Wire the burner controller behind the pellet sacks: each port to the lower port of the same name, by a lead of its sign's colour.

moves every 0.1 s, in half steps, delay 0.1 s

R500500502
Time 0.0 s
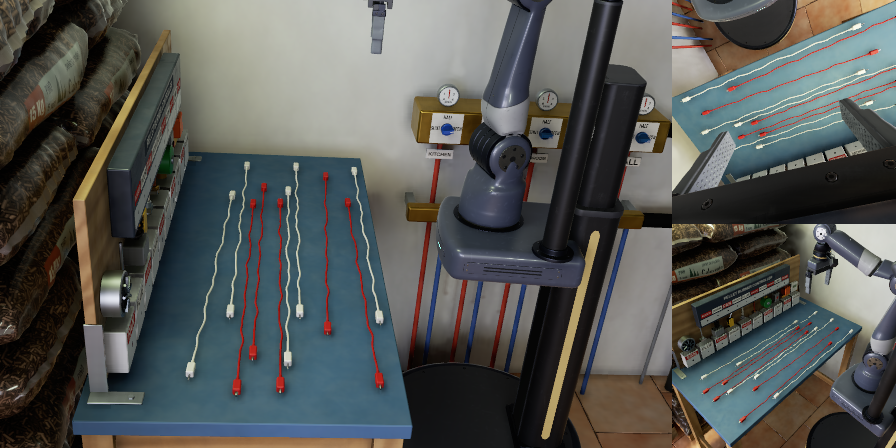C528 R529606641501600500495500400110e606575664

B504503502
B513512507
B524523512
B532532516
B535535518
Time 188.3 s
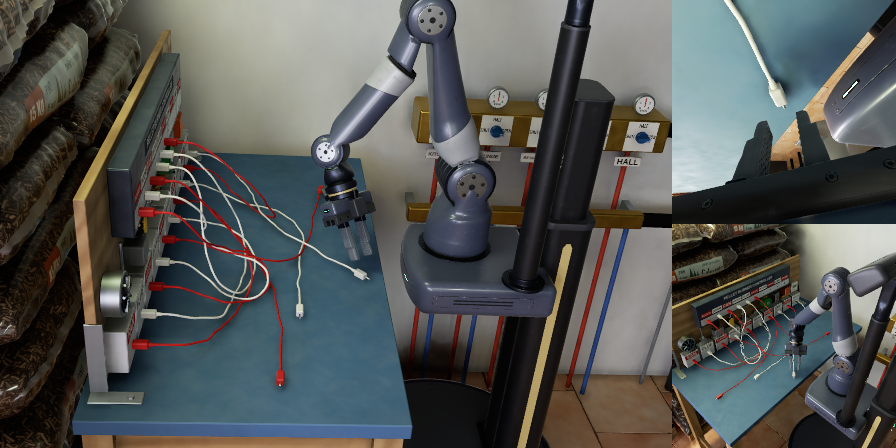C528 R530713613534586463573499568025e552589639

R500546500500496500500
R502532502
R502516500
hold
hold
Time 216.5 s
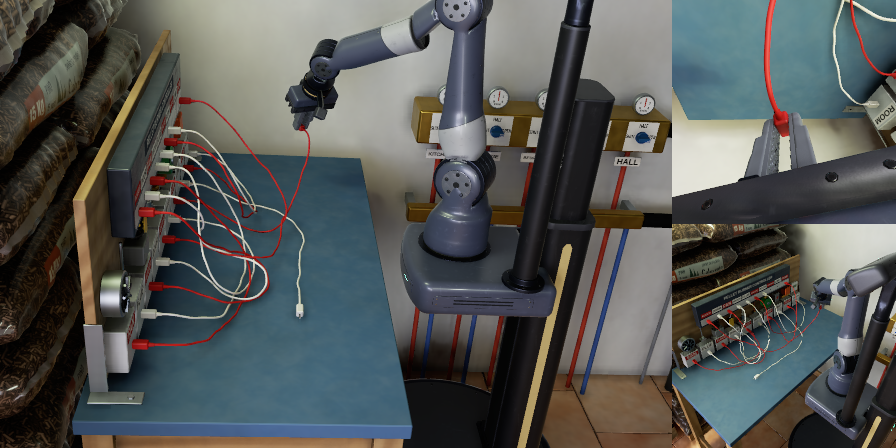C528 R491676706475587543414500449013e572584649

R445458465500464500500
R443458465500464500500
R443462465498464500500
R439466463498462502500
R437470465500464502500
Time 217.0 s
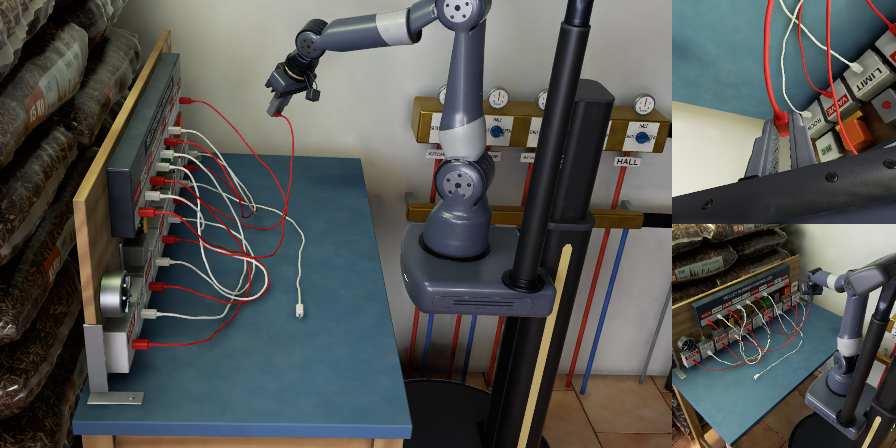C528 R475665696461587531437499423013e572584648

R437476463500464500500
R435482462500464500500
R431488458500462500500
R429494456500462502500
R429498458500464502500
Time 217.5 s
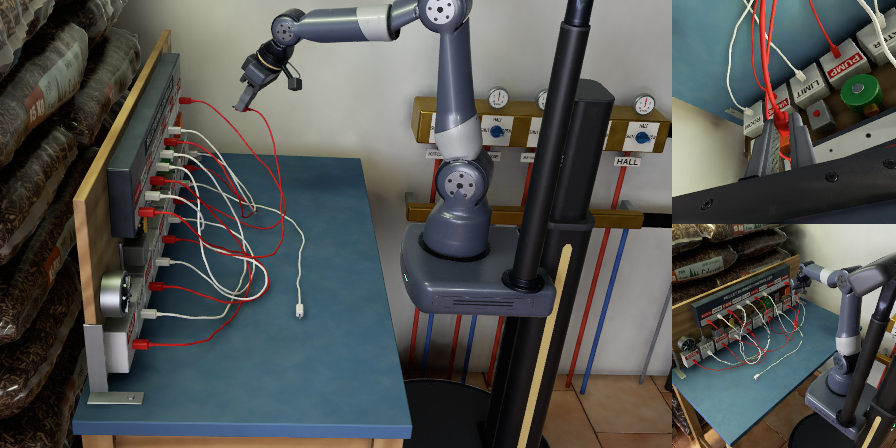C528 R456660685453587516467500405013e563586650

R427502456500464500500
R421508456500464500500
R417510458498466502500
R427514468498474502500
R444514481500486502500
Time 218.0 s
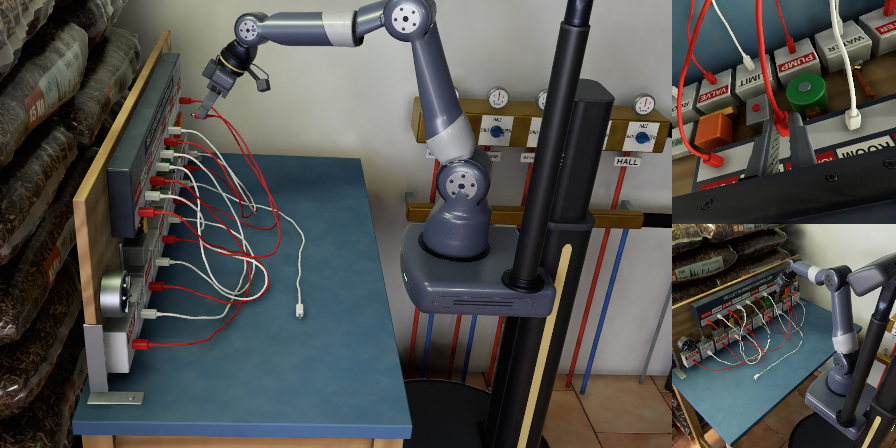C528 R435662673450587499500499400013e546592653

R470508493500494502500
hold
R504498502500500500500
hold
hold
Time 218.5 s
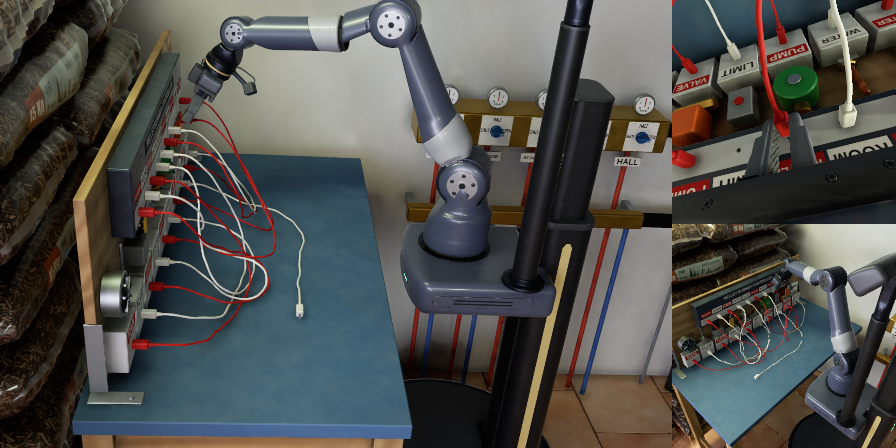C528 R429664671450587497505499400013e539595654

hold
R502498500
R500498500
R496500500
R492502500500502500500
R488500500
R486496500
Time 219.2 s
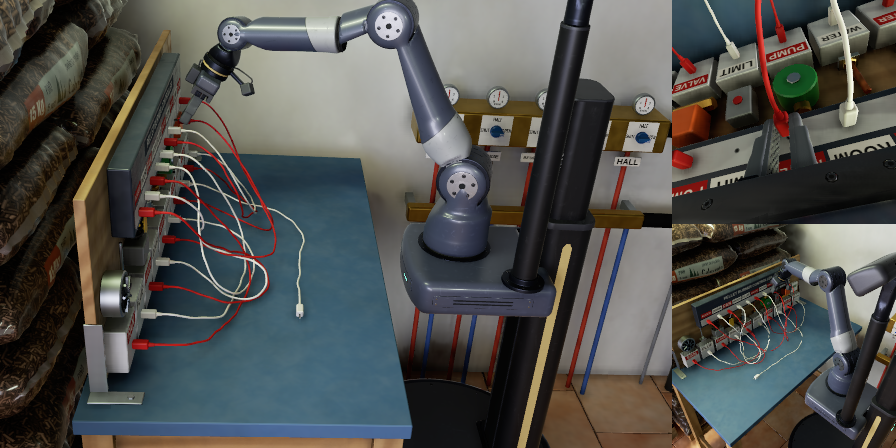C528 R427664671450587497504499400013e538596654

R488496500
R486496500
R482496500500500504500
R478496501500500508500
R476496501
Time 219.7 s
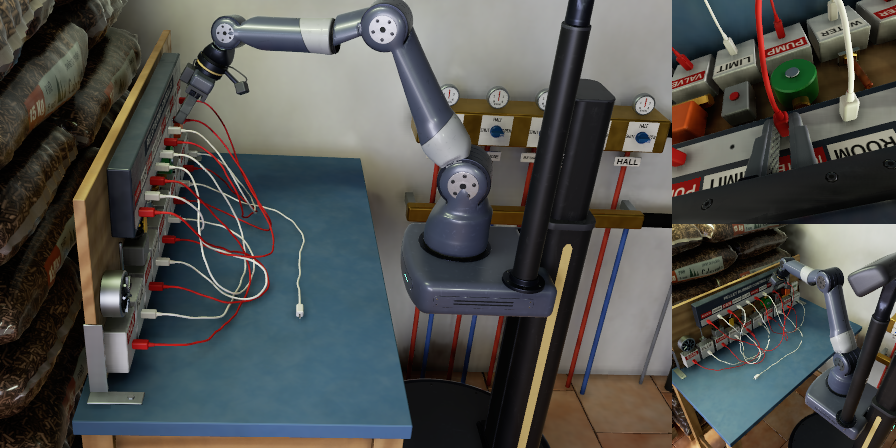C528 R425664671451587497504499400013e535598654

R476496501500500508500
hold
R480496500
R490498500500500504500
R498498500
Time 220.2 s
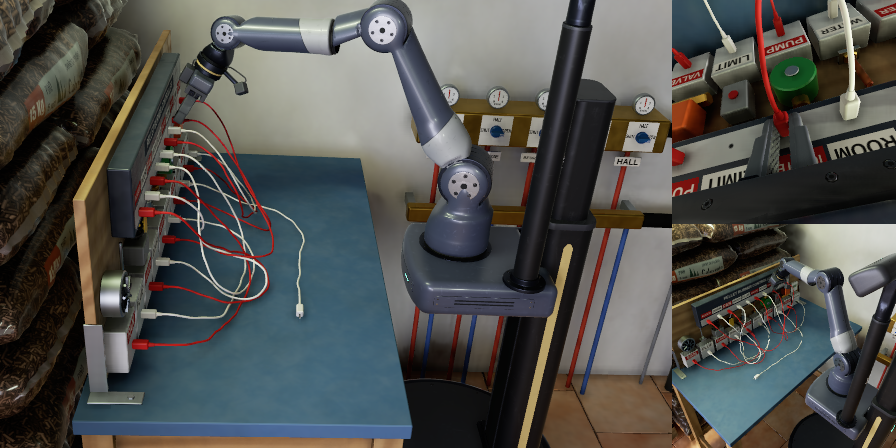C528 R425664671451587497504499400013e534598654

R502498502500500502500
R504498502
R504498500
hold
R504498500
hold
R504498500500500498515
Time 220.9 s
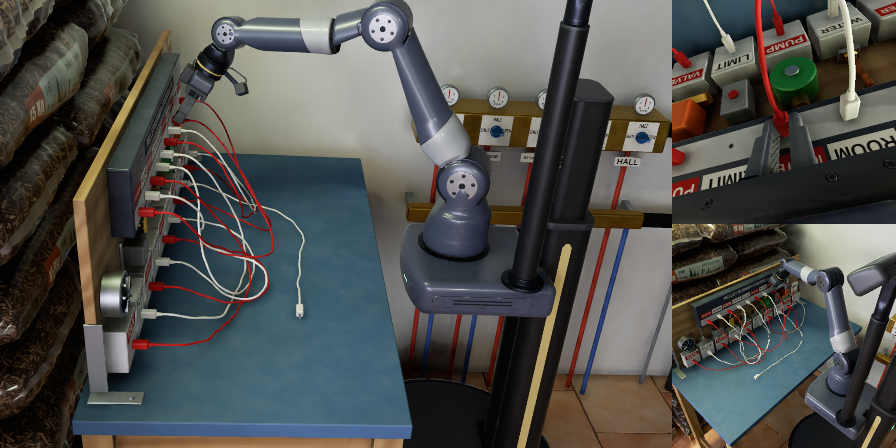C528 R425664671450587497504499400013e536598654

hold
hold
hold
R510490500
R524466495500498502500
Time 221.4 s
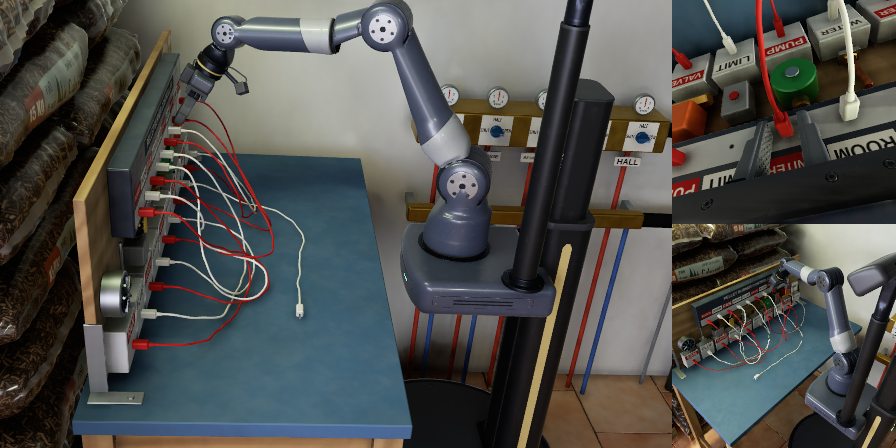C528 R425664671451587497504499400028e535598654

R542442485500492502500
R555434467500484500500
R561440451500476500500
R566458434500470500500
R570478426500466500500
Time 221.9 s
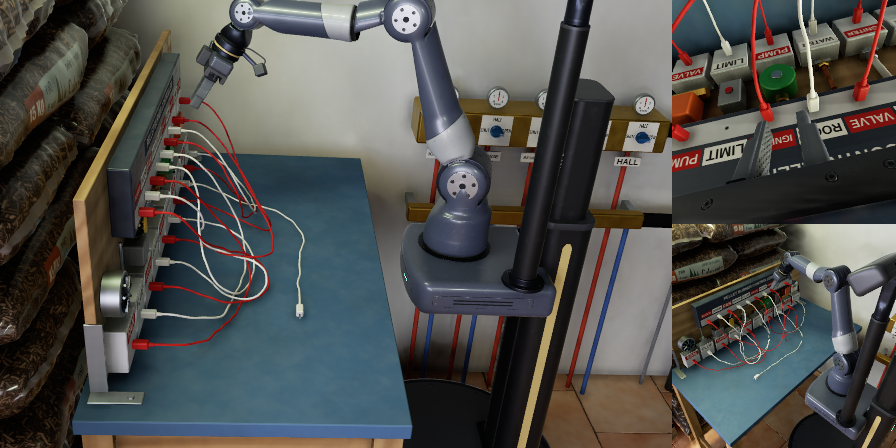C528 R436651664451587491516499401028e548591651

R574496420500464500500
R572510422500466500500
R572518422500466498500
R570524424500468498500
R570528424500468500500
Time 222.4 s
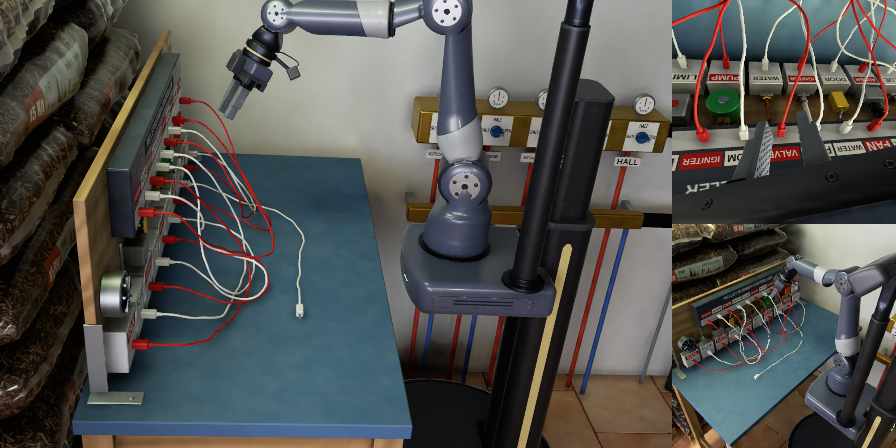C528 R456650643456587477546500411028e565585645

R570532424500468500500
R568536424500468498500
R564538426500468498500
R560542427498468498500
R556546427498468498500
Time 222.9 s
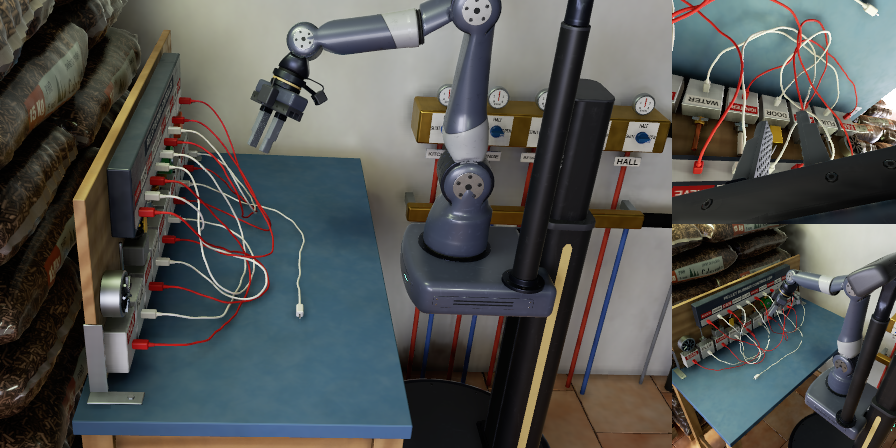C528 R475660622465587465571500429028e576583643

R552550427500468500500
R550556425500466500500
R544562427500466500500
R536566429500468500500
R534570429500468498500
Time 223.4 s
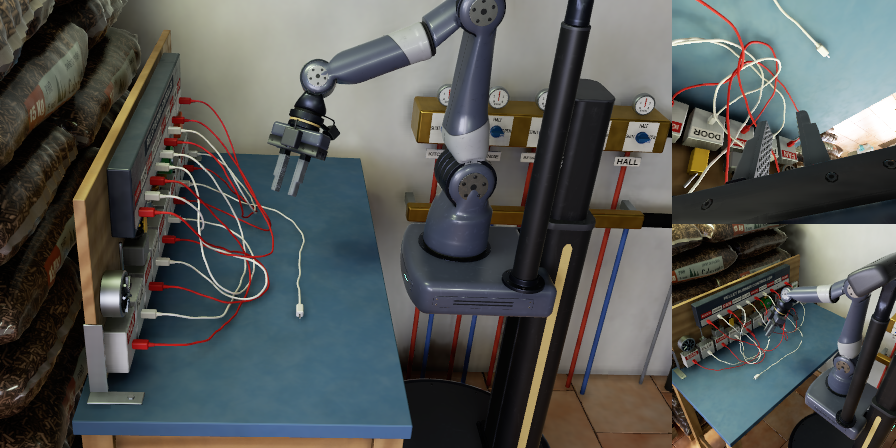C528 R489675602478587456589500454028e575583641

R530570433498470498500
R528574435498468500500
R523578439498470500500
R517584446500474500500
R511582458500478500500
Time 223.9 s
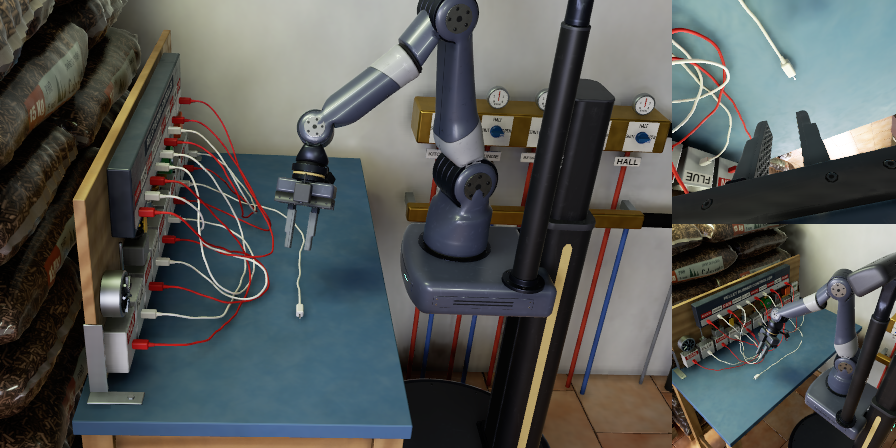C528 R497695583492587451598499483028e560587634

R507574472500484500500
R504556486498492500500
R502526496
hold
hold
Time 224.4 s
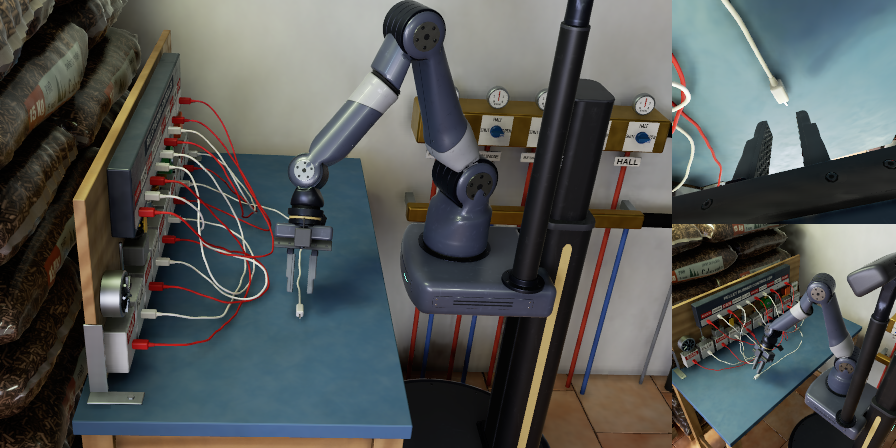C528 R499712576499587450600499495028e546593626

hold
hold
R502510502500494500494
R504522502500488502500
R502530502500488502500
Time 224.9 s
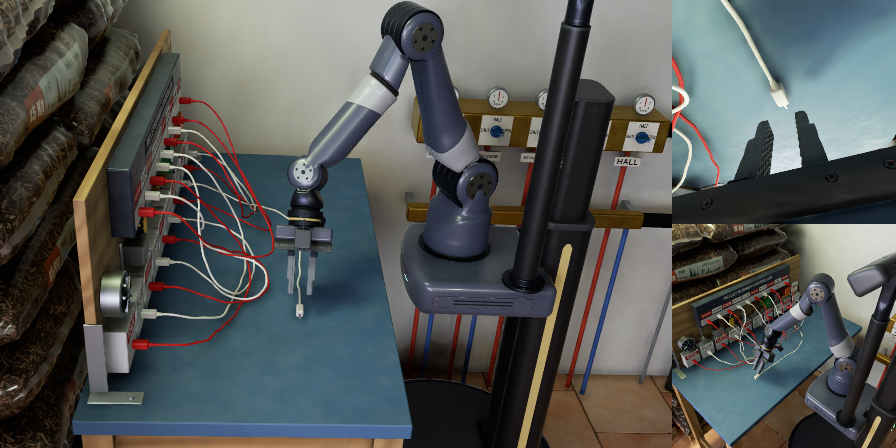C528 R499714576500587450600499498022e545593626

R502534502500490500500
R502534502
R500530500
R500516502
hold
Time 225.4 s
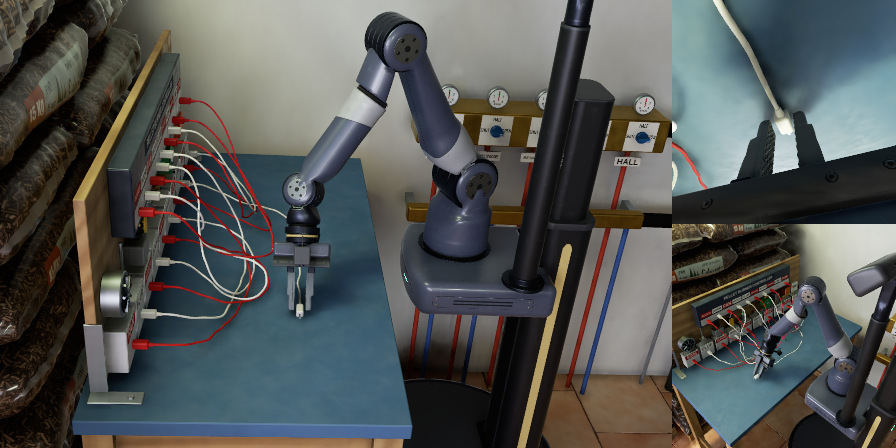C528 R499723576503587450600499504022e537598623

R502498502
R502498500500500500478
hold
hold
hold
hold
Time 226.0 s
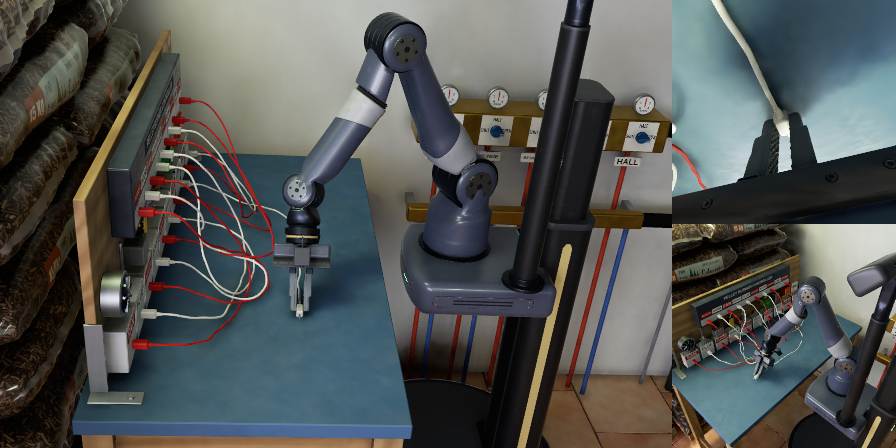C528 R499723576503587450600499504013e537598623

hold
R502466504500502500500
R502430508500506500500
R502410516500514500500
R501406526500520500500
R495410548500526500500
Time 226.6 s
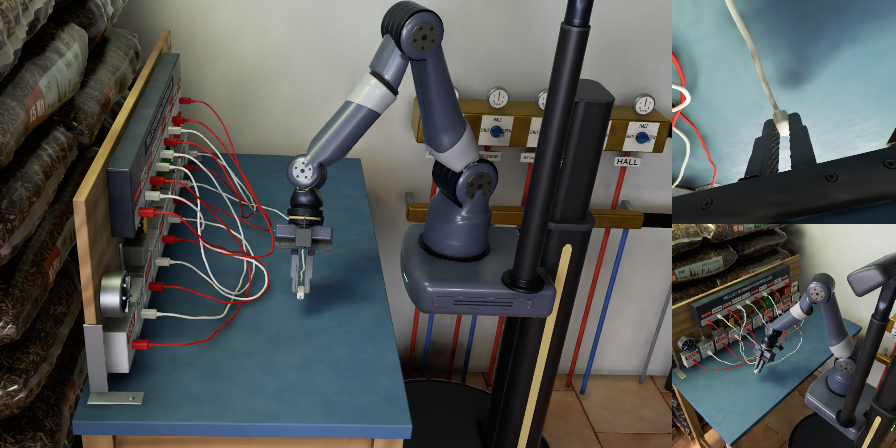C528 R499710577500587450600499498013e547592627

R488422568500532500500
R480432580500534500500
R478438589500532500500
R476442593502532500500
R474448593502532500500
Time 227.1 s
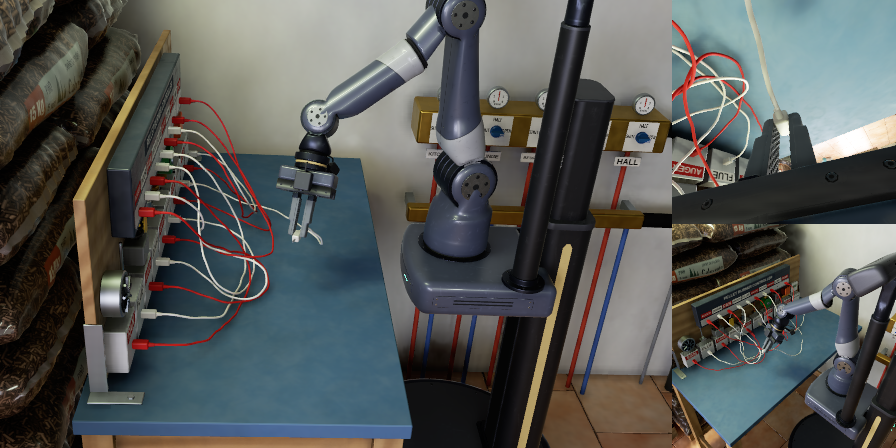C528 R495689596485587452595499469013e568584639

R472448595500532500500
R472448597500532500500
R472450595502530500500
R470450597502532500500
R468452597500532500500
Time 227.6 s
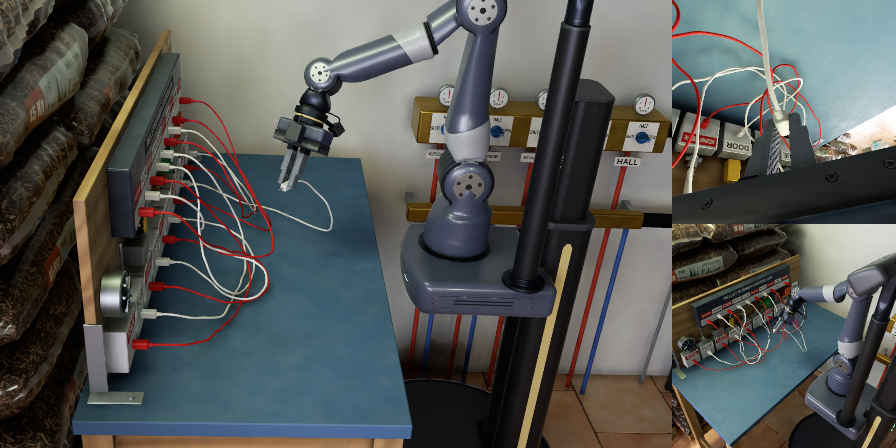C528 R488675621472587459582499443013e579583643

R466452597500532500500
R462456595502532500500
R460458597500532502500
R458460595500530502500
R452462595500532500500
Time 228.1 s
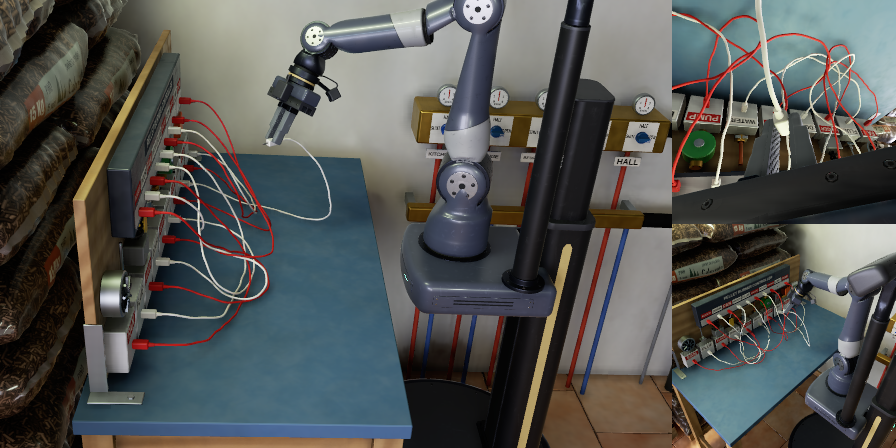C528 R478662648461587469561499421013e578583644

R444468591500532500500
R436474592502532500500
R430480586502532500500
R424488580500532502500
R418502570500532502500
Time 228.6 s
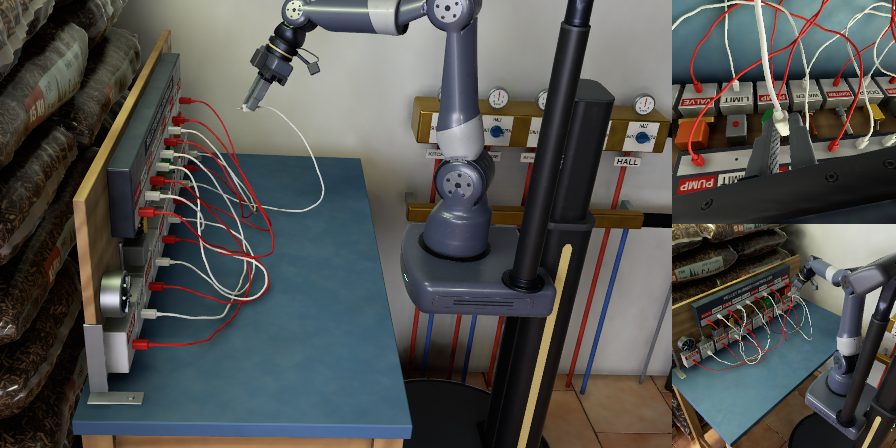C528 R462654673454587483534499406013e565585651

R413514560500532502500
R411530542500528502500
R411542524502522502500
R422540510502514500500
R444530501500506500500
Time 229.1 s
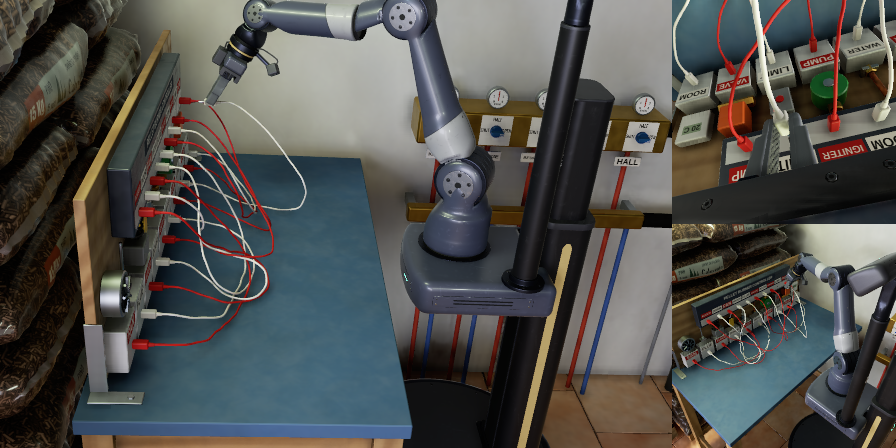C528 R438660688451587496507499400013e544593659

R470514497500502502500
R492504498
hold
hold
hold
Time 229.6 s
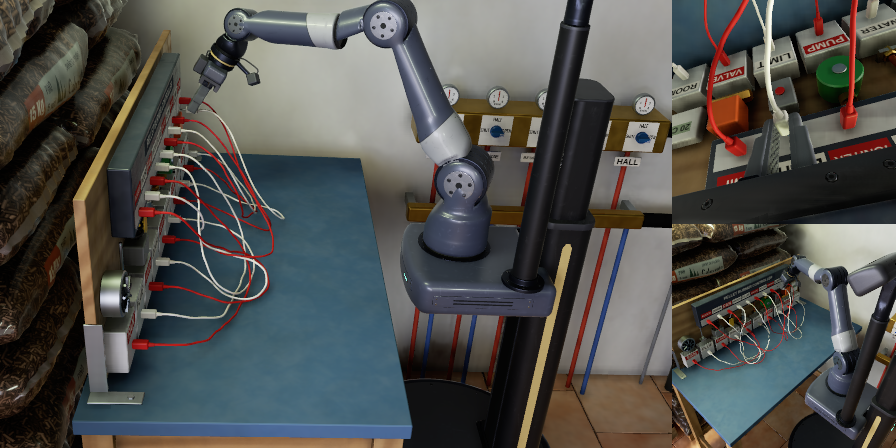C528 R430664688450587498504500400013e537598660

hold
hold
hold
hold
hold
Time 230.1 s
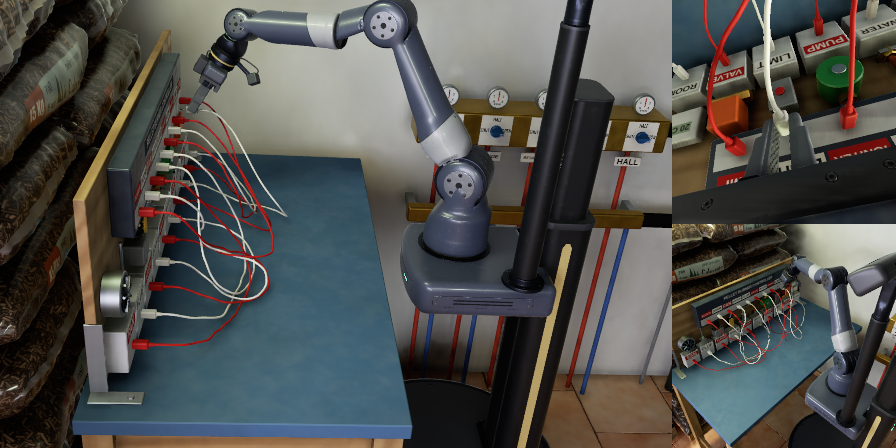C528 R430664688450587498504500400013e538598660

hold
hold
hold
R496498498
R490500498
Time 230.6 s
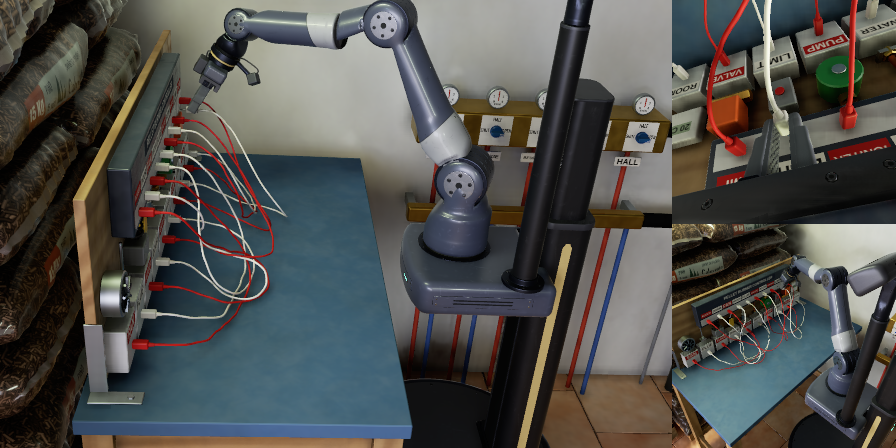C528 R430664688450587497504500400013e538598660

R486500498
R484498498
R482496498
R480494498
R478494499500502504500
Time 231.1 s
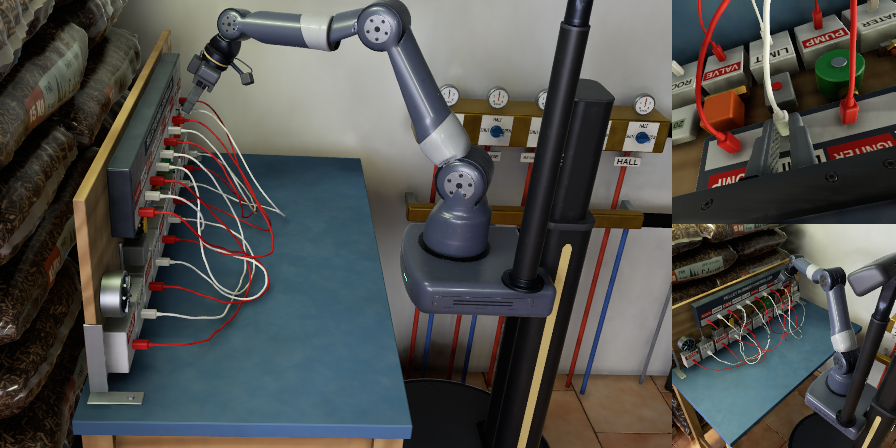C528 R426664687451587497504500400013e534600661

R476494499500502508500
R472494501500500510500
R470494501
R472494501500500510500
hold
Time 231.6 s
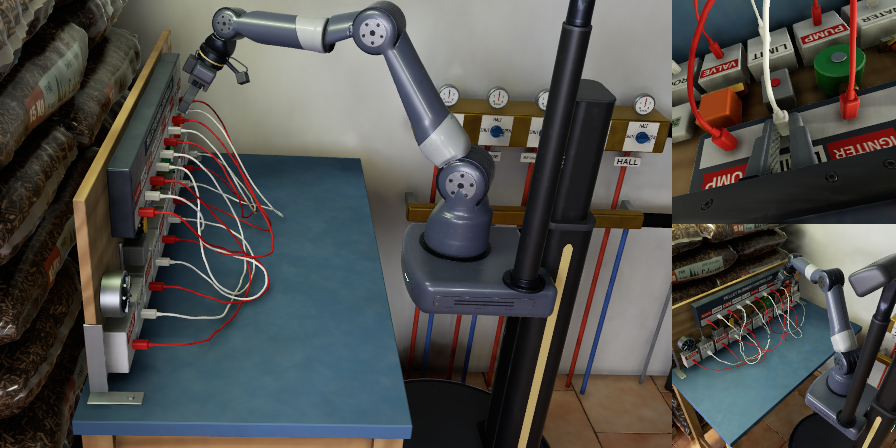C528 R424664687452588497504499400013e531602661

R486496500500500508500
R496496500502500506500
R502496500502500504500
R504496500500500502500
R504496500
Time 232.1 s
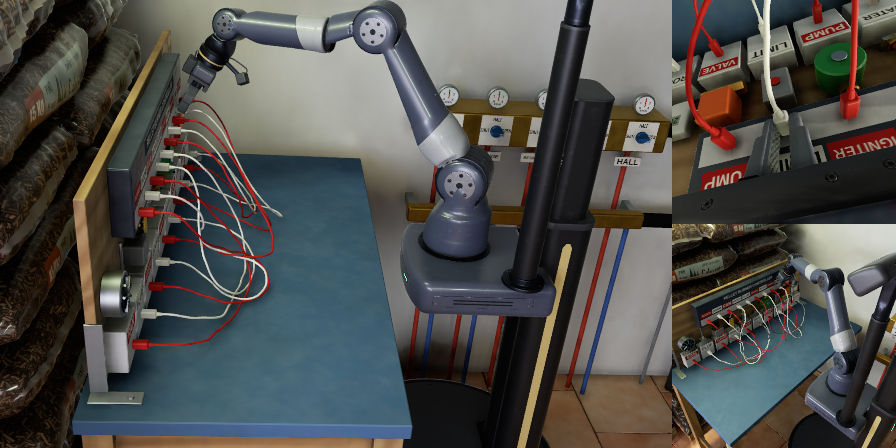C528 R424664687451587498504500400013e532601661

hold
R504496500
hold
R504496500500500500515
hold
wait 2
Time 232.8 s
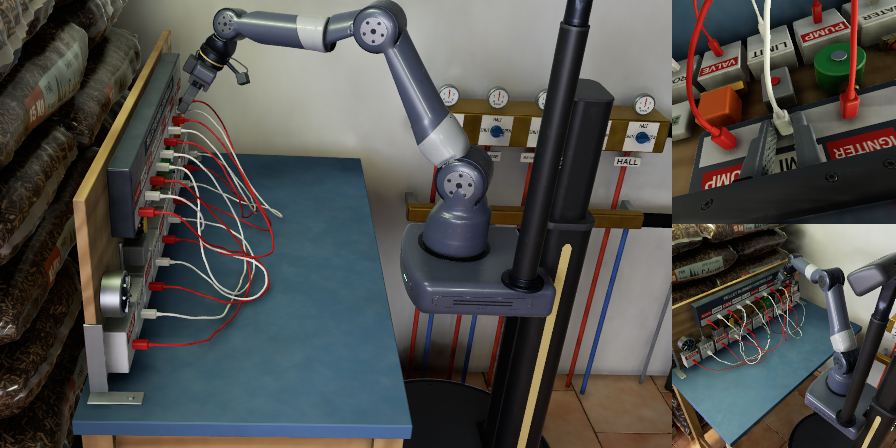C528 R424664687451587498504500400024e533601661

R506496500
R520472500
R538446501
R562434501500502498500
R580442498500502494500
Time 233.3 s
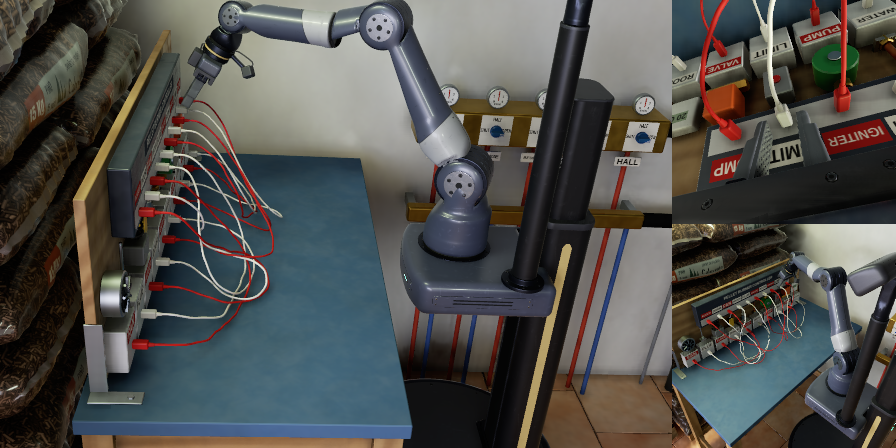C528 R428658687450587498504500400028e537598660

R594456498500500490500
R600470498500500488500
R604476496502500488500
R602480496502500488500
R586482498500500490500
